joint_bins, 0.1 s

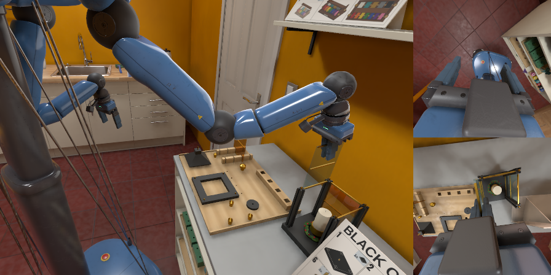R joints 56 42 81 7 -109 -24, 442 -707 313, 23 -13 -96, -49 -87 0, 7. L joints 6 -27 138 0 -99 0, 303 239 157, 20 2 -98, 10 -99 0, 94. Torso joints 831. Base. Camera -267 -737 671, 72 50 -48, 59 -80 6

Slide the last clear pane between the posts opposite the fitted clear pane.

128 127 127 128 130 128 0 128 128 128 128 128 128 255 128 128 128 128
